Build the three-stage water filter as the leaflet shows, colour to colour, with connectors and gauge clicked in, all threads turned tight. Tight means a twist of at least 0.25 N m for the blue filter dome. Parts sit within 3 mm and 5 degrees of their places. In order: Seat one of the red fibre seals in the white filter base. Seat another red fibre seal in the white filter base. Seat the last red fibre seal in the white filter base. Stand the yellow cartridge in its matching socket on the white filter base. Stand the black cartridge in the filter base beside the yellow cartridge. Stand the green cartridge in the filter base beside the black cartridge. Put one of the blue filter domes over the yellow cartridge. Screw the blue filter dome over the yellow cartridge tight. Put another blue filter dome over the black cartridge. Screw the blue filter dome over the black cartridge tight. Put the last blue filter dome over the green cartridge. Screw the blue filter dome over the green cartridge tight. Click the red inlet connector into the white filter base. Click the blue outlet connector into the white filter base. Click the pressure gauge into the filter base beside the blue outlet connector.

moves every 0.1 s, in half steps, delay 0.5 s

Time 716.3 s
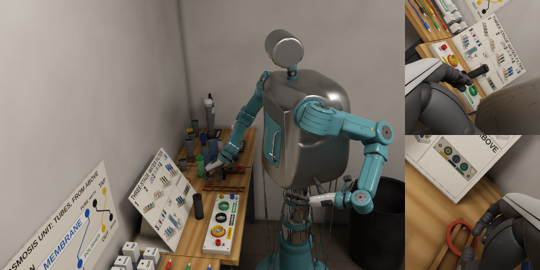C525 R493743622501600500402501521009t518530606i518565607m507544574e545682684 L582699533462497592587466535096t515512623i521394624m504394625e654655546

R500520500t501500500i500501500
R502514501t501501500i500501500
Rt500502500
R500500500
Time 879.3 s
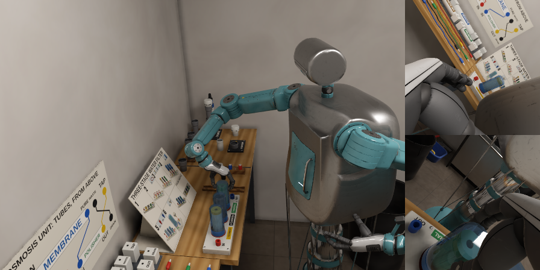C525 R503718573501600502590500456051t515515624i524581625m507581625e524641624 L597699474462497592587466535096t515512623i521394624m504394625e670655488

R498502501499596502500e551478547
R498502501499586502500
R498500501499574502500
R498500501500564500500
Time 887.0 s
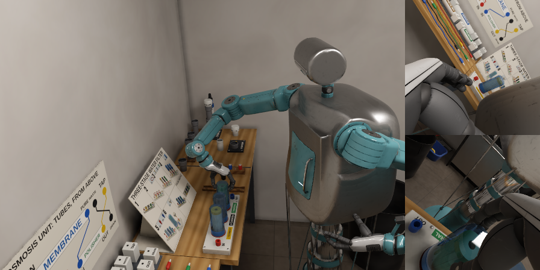C525 R503718574500600500590500457051t515513624i525579625m506580625e527643627 L598699474462497592587466535096t515512623i521394624m504394625e670655488

R498500501499584502500
R496500501499576502500
R496500501499572502500
R498500501500566500500e527504516
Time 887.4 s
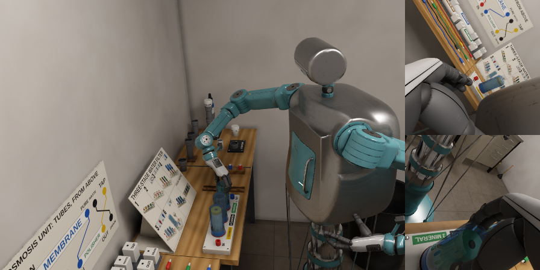C525 R503719573500600501534501406051t516513624i525579625m506580625e540641641 L598699474462497592587466535096t515512623i521394624m504394625e670655488

R498500501502564501500
R498500501502566501500
R498500501501572502500
R497500503499576502500
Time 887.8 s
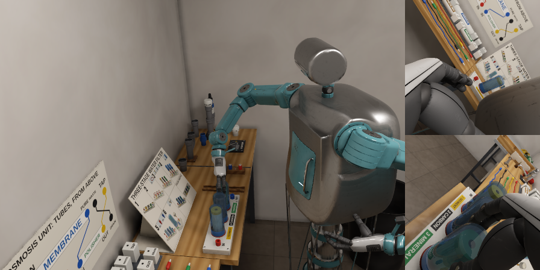C525 R503719573500600500473500404051t516513624i525579625m507580625e547637647 L598699474462497592587466535096t515512623i521394624m504394625e670655488

R497500503499584502500
R497500503500596500500
R497500503500606500500
R497500503502608501500
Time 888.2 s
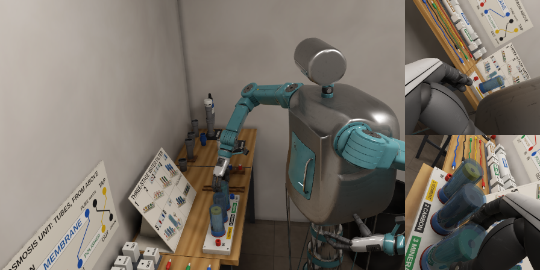C525 R503719573501600501432501427051t516513624i525579625m506580625e551641649 L597699474462497592587466535096t515512623i521394624m504394625e670655488

R497500503502600501500
R499500504502586501500
R501500504502558501500
R501498502502526501500
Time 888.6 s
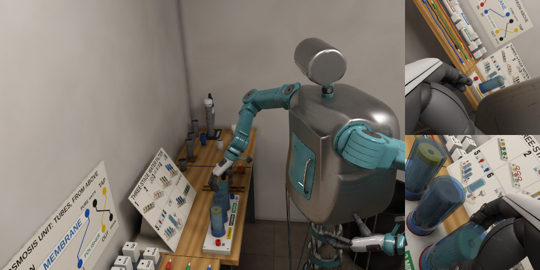C525 R503719573501600500402501483051t516513624i525579625m506580625e549652643 L598699474462497592587466535096t515512623i521394624m504394625e670655488

Re493498496
Rt499524496
hold
Rt499523496i498489499m500490498
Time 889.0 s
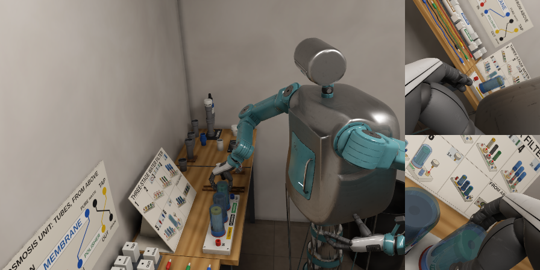C525 R503719573500600500412500548051t516512624i524578625m506579625e544664631 L597699474462497592587466535096t515512623i521394624m504394625e670655488

Rt500511499i499495499m500495499
R501496502500500500500t501500500i501500500m500499500
R499492502t500499500i500501500m500501500
R499490502501500498500t500499500i500502500m500502500
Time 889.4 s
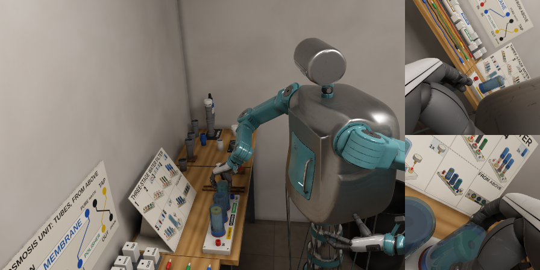C525 R503719573500600500415500553051t515512624i524578625m506579625e543664630 L597699474462497592587466535096t515512623i521394624m504394625e670655488

R502492501501480498500t500499500i500502500m500503500
R502496501500452500500t500498500i500504500m500504500
R500496500500424500500t500496500i500506500m500505500
R500496500500404500500t499497500i499505500
R500496500500396500500t499499500e538426564
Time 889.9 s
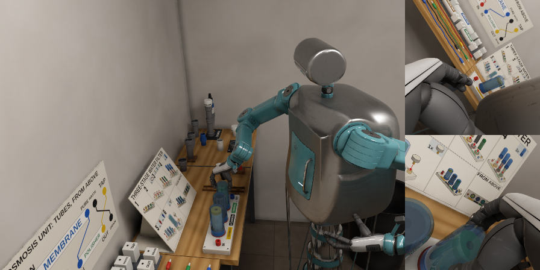C525 R503718574500600500416500554055t516509624i525580625m507580625e542664631 L597699474462497592587466535096t515512623i521394624m504394625e670655488

R502496501500394500500
R502496501498400499500t500501500m500501500
R502496499499412498500e507448521
R500496500498420499500
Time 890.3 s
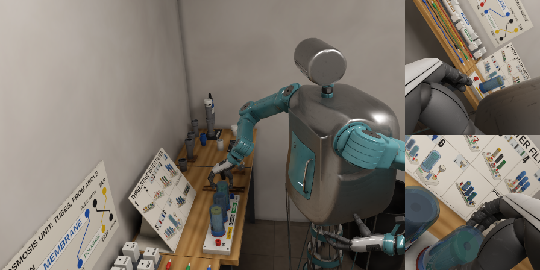C525 R503717574500600501400500508063t516507624i525585625m507585625e548655641 L597699474462497592587466535096t515512623i521394624m504394625e670655488

R498496499498428499500
R498498499498434499500
R498498499500436500500
R500500500500432500500
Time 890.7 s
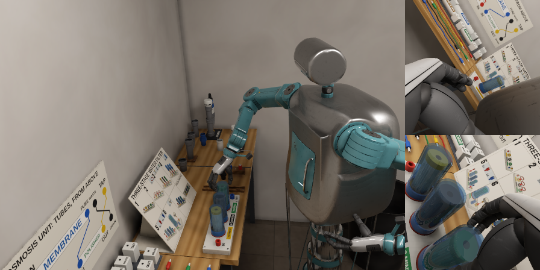C525 R503716573500600501420501440064t515507624i524586625m507586625e552642649 L598699474462497592587466535096t515512623i521394624m504394625e670655488

R500500500500428500500
R501498498498424499500
R501498498498414499500
R501500498500402500500
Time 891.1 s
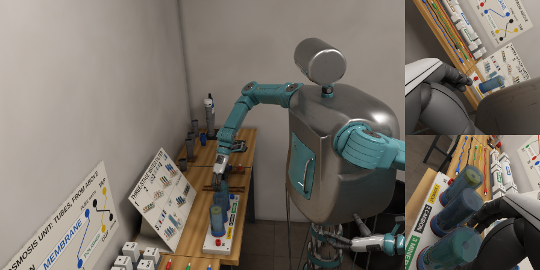C525 R503716574500600501453501412064t515507624i524586625m507586625e551638649 L597699474462497592587466535096t515512623i521394624m504394625e670655488

R501500498500394500500e437516441
R501500498500394500500
R500502500502394501500
R502504501502392501500e443504426
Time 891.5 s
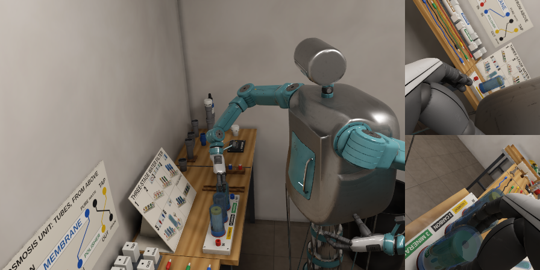C525 R503715574500600500513500401064t515507624i524586625m507586625e543640644 L597699474462497592587466535096t515512623i521394624m504394625e670655488

R500506500502392501500
R499506502502394501500e455492430
R499506502502394501500
R499504502501394502500e471488446
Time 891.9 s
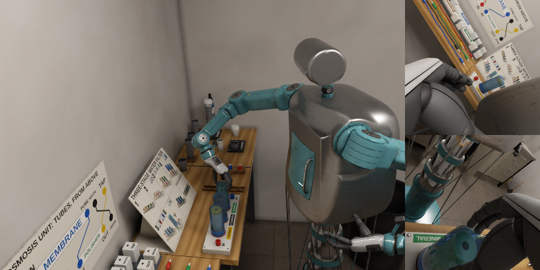C525 R503715573500600499578500437064t515507624i524586625m507586625e530643630 L597699474462497592587466535096t515512623i521394624m504394625e670655488

R500504500501402502500
R500504500502416501500
R500508500500446500500
R500510500500476500500
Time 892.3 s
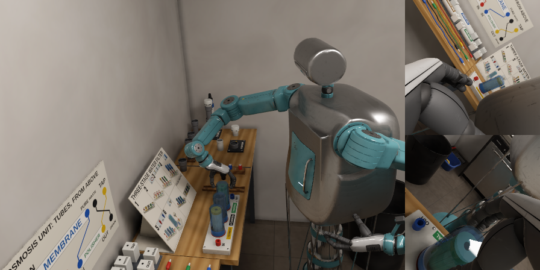C525 R503716573500600499600500501064t515507624i524586625m507586625e522643619 L597699474462497592587466535096t515512623i521394624m504394625e670655488

R500508500
R500504500
hold
hold
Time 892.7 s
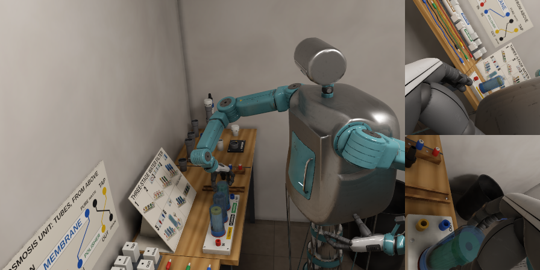C525 R503717574500600500577500564064t515507624i524586625m507586625e518641610 L597699474462497592587466535096t515512623i521394624m504394625e670655488

Rt500504500i500496500m500496500
Rt500509500i500490500m500490500
Rt500502500i500499500m500499500
Rt500508500i500496500m500497500
Rt501516498i499494499m500494498
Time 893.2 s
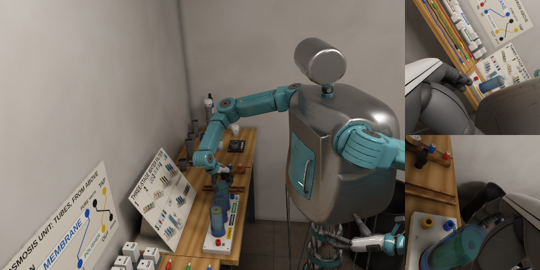C525 R503718574500600500575500566064t515507624i524586625m507586625e518641609 L597699474462497592587466535096t515512623i521394624m504394625e670655488

Rt501524497i499489499m499489498
R500500500500510500500t501522496
R500502500500538500500t502523496i499488499m500488498
R502502501500566500500e506504516
R502502501500588500500
R500502500500602500500t501523496
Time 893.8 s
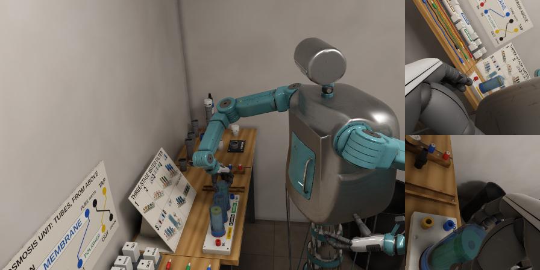C525 R503719574500600500575500566052t515513624i524580625m507581625e518641609 L597699474462497592587466535096t515512623i521394624m504394625e670655488

R500502500500608500500
R500502500500608500500e535502561
R500502500500608500500
R498502499500608500500
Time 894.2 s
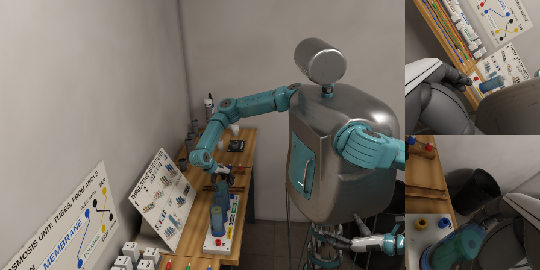C525 R503719574500600500592500538051t515514624i524580625m507580625e519642613 L597699474462497592587466535096t515512623i521394624m504394625e670655488

R498502499498606501500
R498502499499606502500e558486570
R498504499499608502500
R498502499498598501500
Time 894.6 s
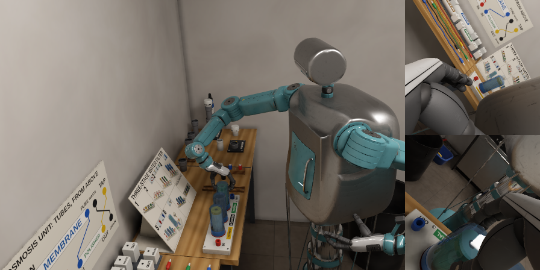C525 R503719574500600501593500462051t515514624i524580625m507580625e526643625 L597699474462497592587466535096t515512623i521394624m504394625e670655488

R498502499498566501500
R496502499500538500500
R496502499500524500500
R496502499500522500500
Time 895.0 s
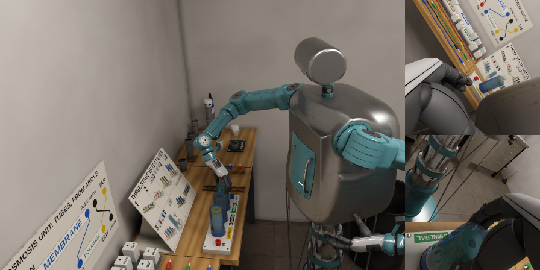C525 R503719574500600501539501408051t515514625i524580625m507580625e539641640 L598699474462497592587466535096t515512623i521394624m504394625e670655488

R496502499502524501500
R496502499502524501500
R496502501502522501500e503490505
R496502501502522501500
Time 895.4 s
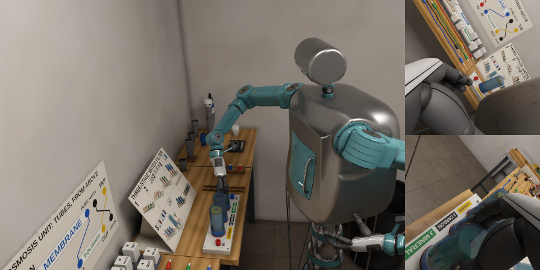C525 R503719573501600500496500400051t515514624i525580625m508580625e544639645 L598699474462497592587466535096t515512623i521394624m504394625e670655488

R496502501502524501500
R498502501499536502500
R498504499500550500500e522512510
R498504499502558501500e528528510
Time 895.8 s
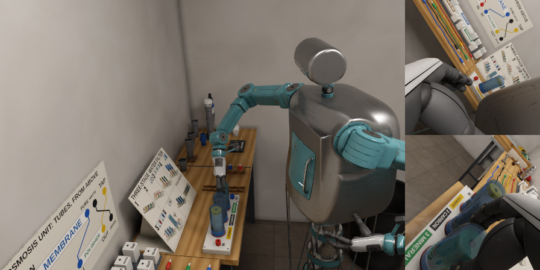C525 R503719573501600500479500402051t515514625i525580625m507580625e546638646 L598699474462497592587466535096t515512623i521394624m504394625e670655488

R498504499502566501500e531542507
R498504501502578501500e529552500
R498504501502588501500
R495502503501586502500
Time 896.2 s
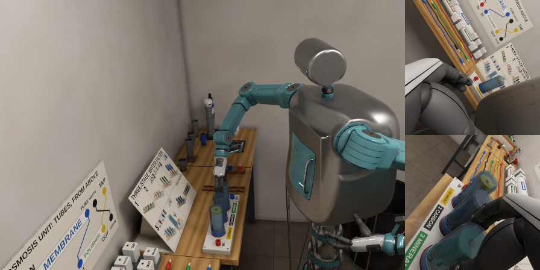C525 R503719573500600500457500410051t516514625i525580625m507580625e549638648 L598699474462497592587466535096t515512623i521394624m504394625e670655488

R495502503499576502500t503523496
R495502503499548502500
hold
hold
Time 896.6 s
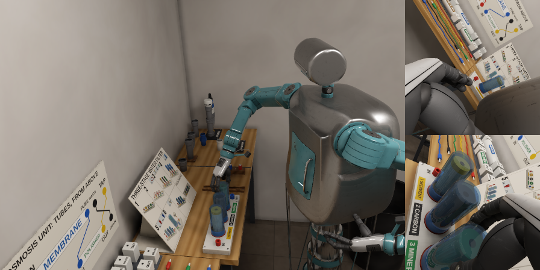C525 R503719573501600500418501442051t515514625i524579625m507580625e554648648 L598699474462497592587466535096t515512623i521394624m504394625e670655488

hold
R498502501502520501500
R498502501502542499500
R498502501502552499500
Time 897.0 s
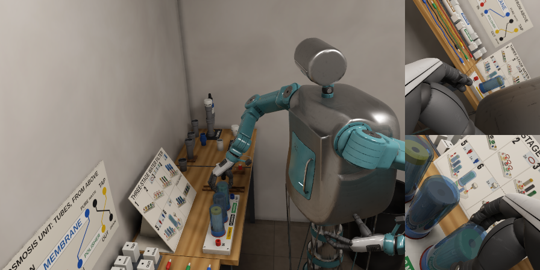C525 R503719573500600499402500483051t515513625i524579625m507580625e554654645 L598699474462497592587466535096t515512623i521394624m504394625e670655488

R497502503502552501500
R497502503502550501500
R499502504502550501500
R499502504502552499500t508524496m499490498e481534457
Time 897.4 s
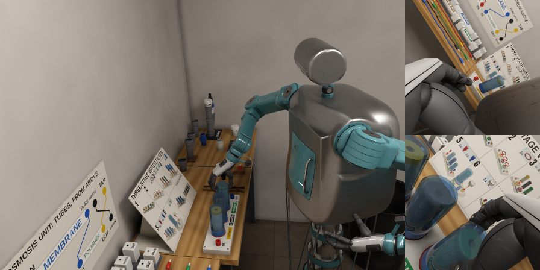C525 R503719573500600499400500492051t516513625i524579625m507580625e553657643 L598699474462497592587466535096t515512623i521394624m504394625e670655488

R498502506502550499500t512524496i497490498
R499502504502534499500
R500500500500498500500t517524496m498489497
hold
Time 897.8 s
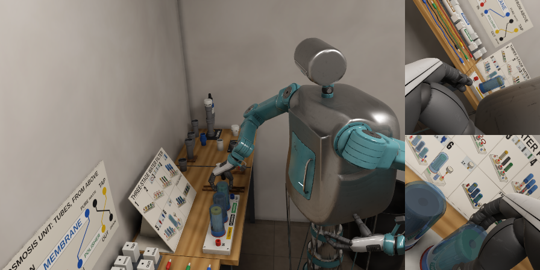C525 R503719573500600499403500523051t511513624i525579626m507580625e551663637 L598699474462497592587466535096t515512623i521394624m504394625e670655488

Rt517525496
hold
hold
Rt514522496m498490498
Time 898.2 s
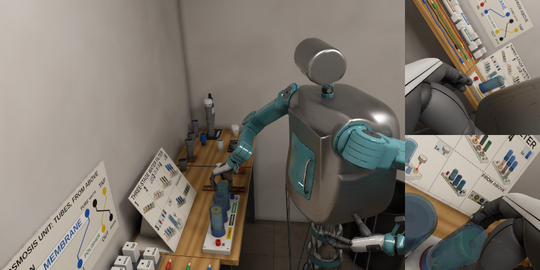C525 R503719573500600499414500550050t507514624i525578625m508581625e548669631 L597699474462497592587466535096t515512623i521394624m504394625e670655488

R500498500t506510499i499496499m499495499
Rt499500500i500501500m501500500
R500494500t499499500i500501500m501501500
R499478502t499498500i500502500m500502500
